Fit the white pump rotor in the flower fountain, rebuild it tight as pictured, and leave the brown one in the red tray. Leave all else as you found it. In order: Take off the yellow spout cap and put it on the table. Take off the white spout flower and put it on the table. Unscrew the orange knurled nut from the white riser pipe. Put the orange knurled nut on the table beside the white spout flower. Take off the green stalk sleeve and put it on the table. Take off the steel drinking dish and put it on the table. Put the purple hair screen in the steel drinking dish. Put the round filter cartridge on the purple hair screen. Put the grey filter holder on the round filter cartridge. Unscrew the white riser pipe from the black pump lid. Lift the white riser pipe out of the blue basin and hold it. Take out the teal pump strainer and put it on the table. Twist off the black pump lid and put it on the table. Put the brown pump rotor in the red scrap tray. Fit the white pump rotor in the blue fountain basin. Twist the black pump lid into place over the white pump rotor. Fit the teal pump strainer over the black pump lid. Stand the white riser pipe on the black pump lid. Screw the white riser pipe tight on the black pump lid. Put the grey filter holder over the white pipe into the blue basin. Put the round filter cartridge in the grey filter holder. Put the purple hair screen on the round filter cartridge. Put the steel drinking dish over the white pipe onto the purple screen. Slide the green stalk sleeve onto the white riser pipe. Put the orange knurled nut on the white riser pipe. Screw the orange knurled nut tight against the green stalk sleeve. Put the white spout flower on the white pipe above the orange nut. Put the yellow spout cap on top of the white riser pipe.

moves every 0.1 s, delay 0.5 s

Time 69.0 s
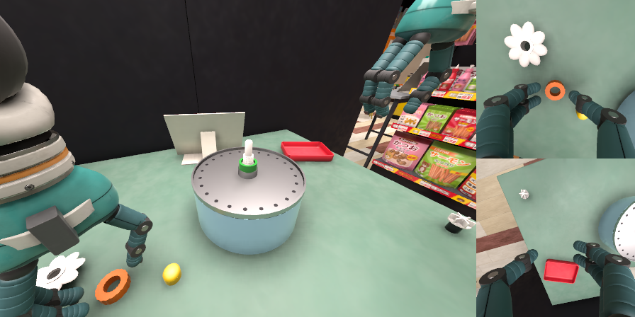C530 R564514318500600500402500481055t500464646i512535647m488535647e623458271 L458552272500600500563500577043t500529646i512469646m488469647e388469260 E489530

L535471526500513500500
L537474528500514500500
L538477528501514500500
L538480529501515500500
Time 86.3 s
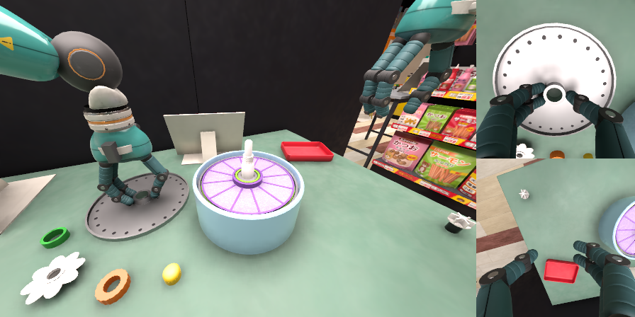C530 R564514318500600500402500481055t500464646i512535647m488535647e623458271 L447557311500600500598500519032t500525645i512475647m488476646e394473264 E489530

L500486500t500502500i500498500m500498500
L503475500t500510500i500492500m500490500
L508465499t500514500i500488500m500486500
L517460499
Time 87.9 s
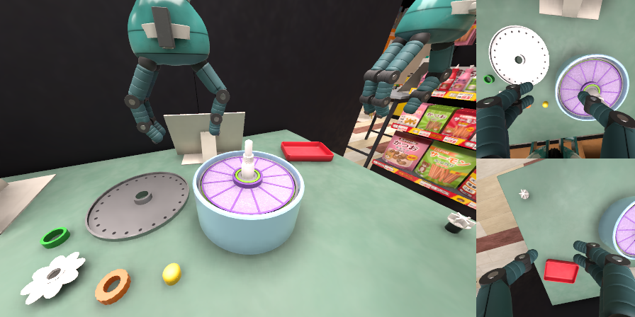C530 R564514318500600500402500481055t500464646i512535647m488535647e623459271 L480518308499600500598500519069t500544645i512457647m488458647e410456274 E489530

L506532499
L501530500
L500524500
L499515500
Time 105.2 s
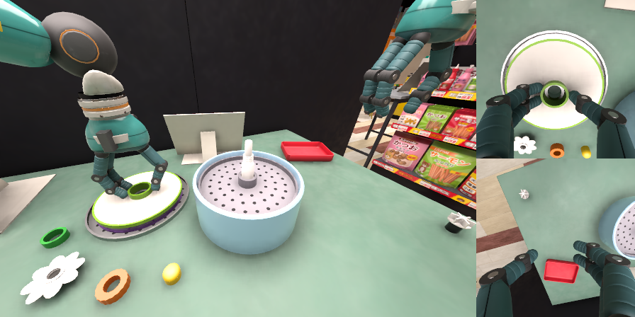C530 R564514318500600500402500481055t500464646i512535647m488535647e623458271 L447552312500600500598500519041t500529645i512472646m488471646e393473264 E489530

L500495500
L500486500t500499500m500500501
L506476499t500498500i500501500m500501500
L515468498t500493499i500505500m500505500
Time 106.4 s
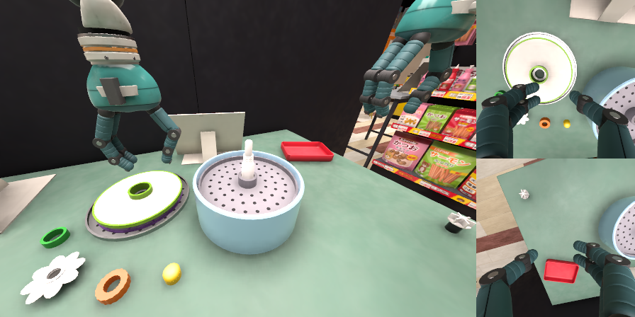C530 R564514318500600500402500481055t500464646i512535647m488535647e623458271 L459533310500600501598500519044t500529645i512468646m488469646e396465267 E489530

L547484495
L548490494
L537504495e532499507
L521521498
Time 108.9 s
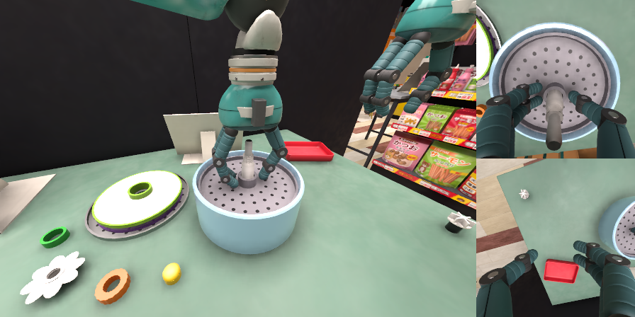C530 R564514318500600500402500481055t500464646i512535647m488535647e623458271 L502540305500600500598500519040t500529645i512471647m488472647e432469281 E489530

Lt500498500i500505500m500502500
Lt500497499i500502499m500503499
Lt500490497i500507498m500508498
Lt500484494i500511496m500512496
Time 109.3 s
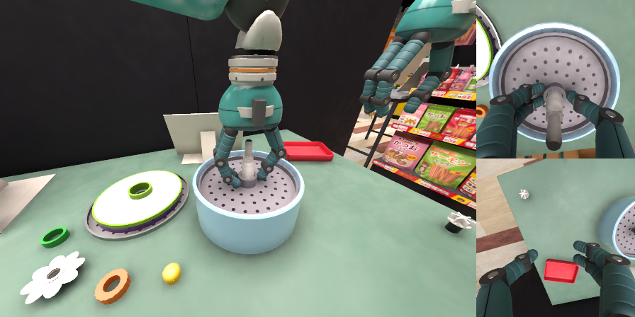C530 R564514318500600500402500481055t500464646i512535647m488535647e623458271 L502540305500600500598500519031t500525645i512476647m488477647e432469281 E489530

Lt500483494i500512496m500513496
Lt500483494i500513496m500514496
Lm500514495
Lt500484494
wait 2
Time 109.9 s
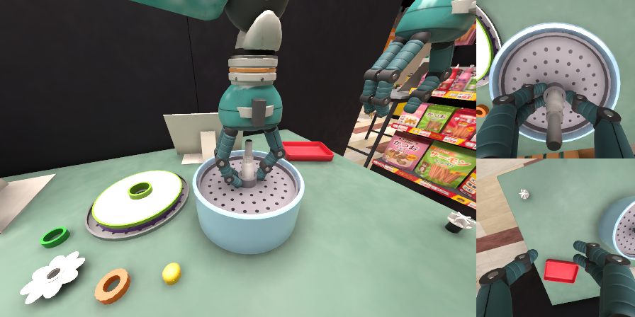C530 R564514318500600500402500481055t500464646i512535647m488535647e623458271 L502540305500600500598500519026t500522645i512479647m488479647e432469281 E489530

L500489500
L500478500
L500470500
L500466500
L500464500
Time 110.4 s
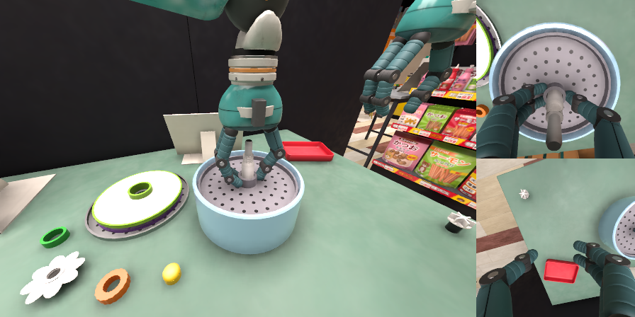C530 R564514318500600500402500481055t500464646i512535647m488535647e623458271 L502540305500600500598500519025t500522645i512479646m488480647e432469281 E489530

L498465500
L487469502
L474476503
L460488505
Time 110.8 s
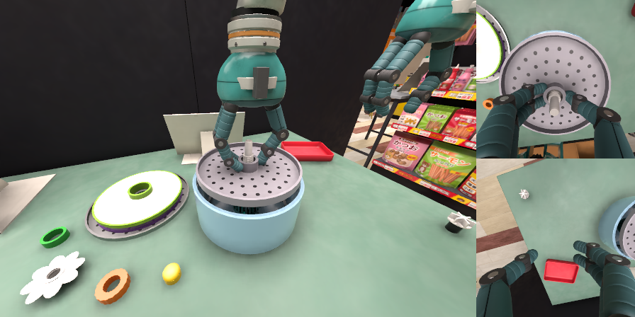C530 R564514318500600500402500481055t500464646i512535647m488535647e623458271 L502530305500600501598500519025t500522645i512479646m488480647e432464281 E489530

L450499506
L446508506
L447513506
L449517506
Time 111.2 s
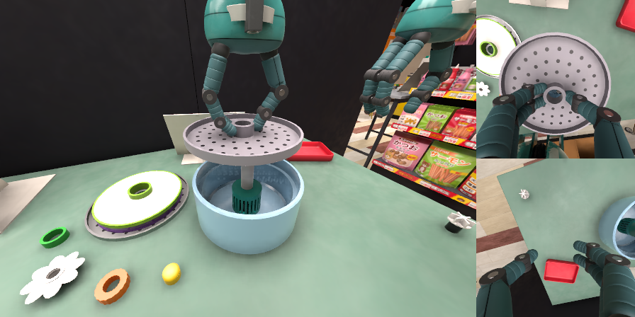C530 R564514318500600500402500481055t500464646i512535647m488535647e623458271 L498516306500600501598500519025t500522645i512479646m488480647e429456280 E489530

L450521506
L453528505
L458534505e476512484
L468539504
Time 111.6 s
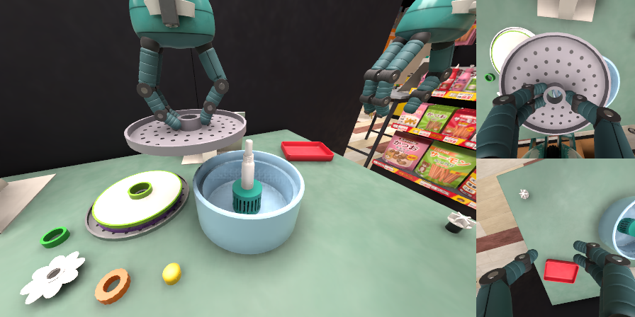C530 R564514318500600500402500481055t500464646i512535647m488535647e623458271 L477516308500600500598500519025t500522645i512479646m488480647e412455275 E489530

L478542503
L489537501
L497528500
L500520500
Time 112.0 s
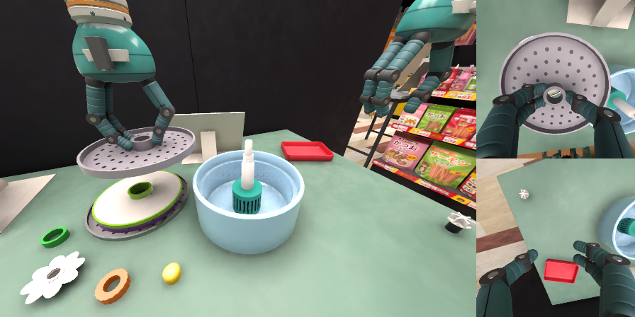C530 R564514318500600500402500481055t500464646i512535647m488535647e623458271 L455527311500600500598500519025t500522645i512479646m488480647e396461267 E489530

L500514500
L500506500
hold
hold
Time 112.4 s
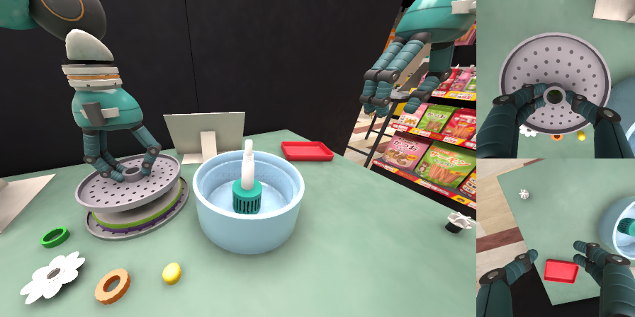C530 R564514318500600500402500481055t500464646i512535647m488535647e623458271 L447544312500600500598500519025t500522645i512479646m488480647e392468263 E489530

L500501500t500488496i500510497m500510497
Lt500496499i500503499m500503499
Lt500501500i500499500m500499500
Lt500502500i500498500m500498500
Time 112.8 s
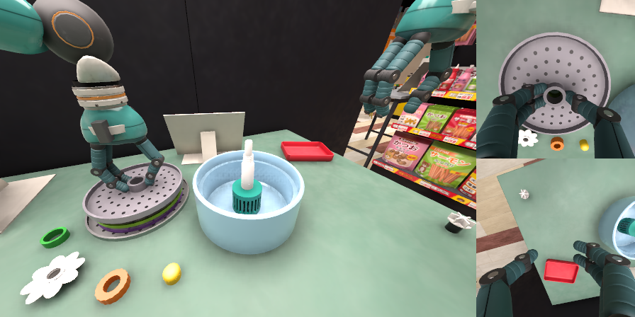C530 R564514318500600500402500481055t500464646i512535647m488535647e623458271 L447549312500600500598500519025t500522645i512479646m488480647e392472263 E489530

Lt500503500i500497500m500497500
Lt500504500i500496500m500496500
Lt500505500i500495500m500493500
Lm500493500
Lm500494500
Lm500496500
L500498500
L500491500
L501482500500502500500t500497500i500503500m500503500
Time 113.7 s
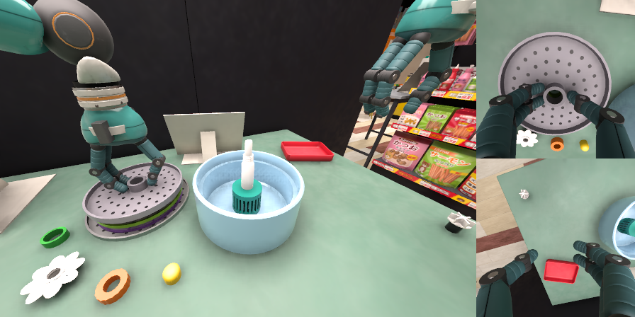C530 R564514318500600500402500481055t500464646i512535647m488535647e623458271 L447549312500600500598500519035t500527645i512474647m488475647e392472263 E489530

L505477499500513500500m500504500
L511475499500526500500m500505500
L521475498500538500500t500498500m500501500
L530475497500547500500t500494498i500505499m500504499
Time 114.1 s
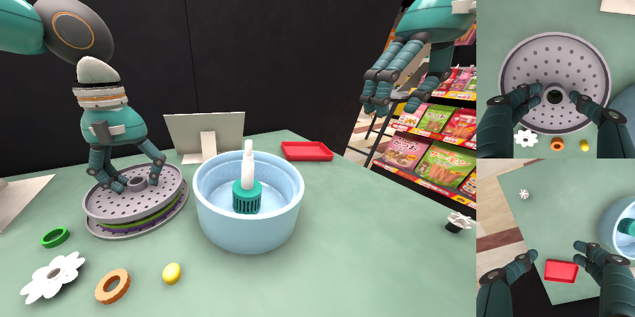C530 R564514318500600500402500481055t500464646i512535647m488535647e623458271 L447549312500600500598500519041t500529645i512472647m488469646e392472263 E489530

L535475496500550501500t500499500i500499500m500502500
L538476495500550501500t500501500i500499500
L540477495500551500500t500503501
L540479495499551500500
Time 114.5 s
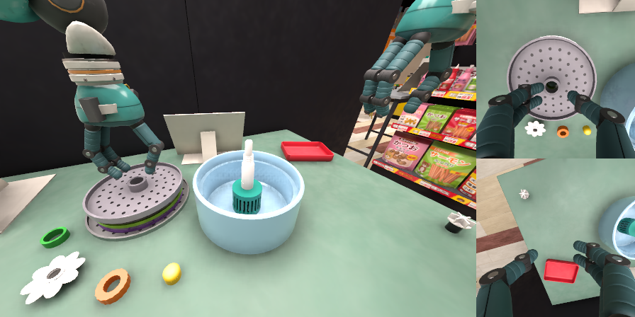C530 R564514318500600500402500481055t500464646i512535647m488535647e623458271 L449539311500600500600500499036t500527645i512475647m488472646e392467264 E489530

L540481495499550500500e530489514
L541482495500550500500
L540484495500550500500
L538486495500550500500
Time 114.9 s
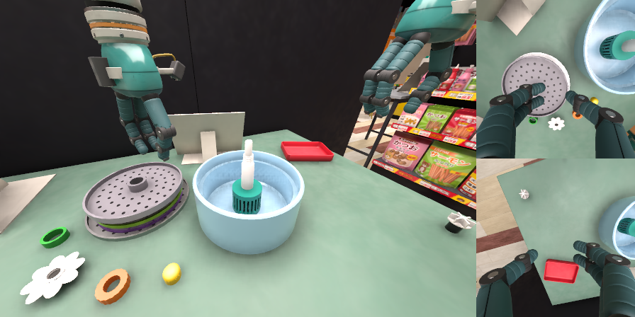C530 R564514318500600500402500481055t500464646i512535647m488535647e623458271 L464528310500600501573501431032t500524645i512476646m488475646e401462270 E489530

L535491496500550500500
L532496497500549500500
L524506497500542500500
L514517498501532500500
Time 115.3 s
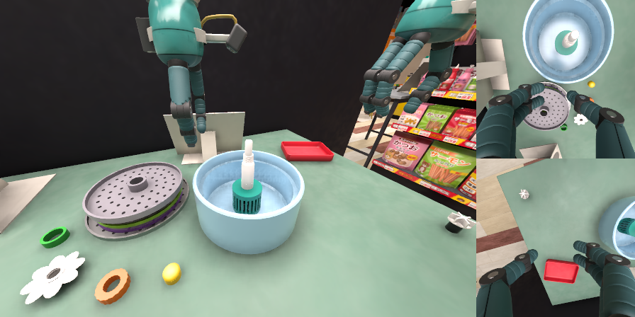C530 R564514318500600500402500481055t500464646i512535647m488535647e623458271 L482519307500600500503500400034t500526645i512475646m488475646e414458276 E489530

L505526499500518499500
L501529500500506499500
L500526500
L500519500
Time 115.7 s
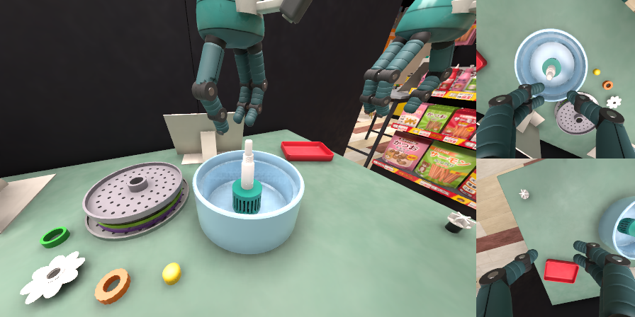C530 R564514318500600500402500481055t500464646i512535647m488535647e623458272 L498515305499600500433499425034t500526645i512475646m488475646e428457280 E489530

L500510500
hold
hold
L499509499t500497500i500503500m500503500
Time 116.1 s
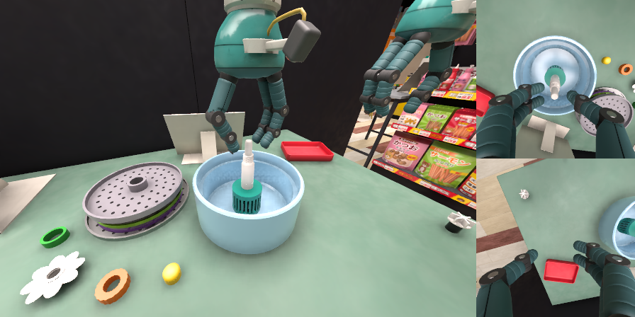C530 R564514318500600500402500481055t500464646i512535647m488535647e623458271 L502525305500600500414500449034t500526645i512475646m488475646e431463281 E489530

L499517499t500494498i500504499m500504499
L500518499t500498500i500502500m500502500
L500513500t500493498i500505499m500505499
L500507500t500502501i500499501m500499501
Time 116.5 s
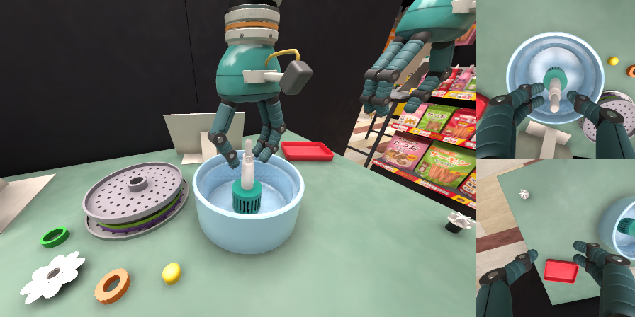C530 R564514318500600500402500481055t500464646i512535647m488535647e623458271 L502530305500600500414500449034t500526645i512475646m488475646e431466281 E489530

Lt500495499i500504499m500504499
Lt500503501i500499501m500499501
Lt500498501i500503501m500503501
Lt500497501i500503501m500503501
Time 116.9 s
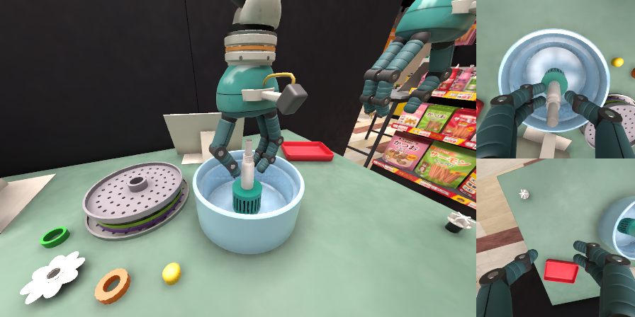C530 R564514318500600500402500481055t500464646i512535647m488535647e623458271 L501536305500600500414500449027t500522644i512478646m488478646e431469280 E489530

Li500505500m500505500
Lt500495500i500506500m500506500
Lt500495500i500506500m500506500
Lt500498500i500505500m500501500
Lt500495498i500504498m500505498
Lt500485493i500511495m500513495
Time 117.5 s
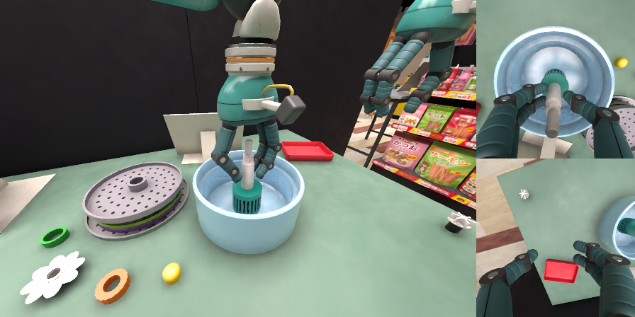C530 R564514318500600500402500481055t500464646i512535647m488535647e623458271 L501538305500600500414500449022t500520645i512481647m488481647e431470280 E489530

Lt500477488i500517491m500519491
Lt500482491i500514494m500516493
Lt500482492
hold
hold
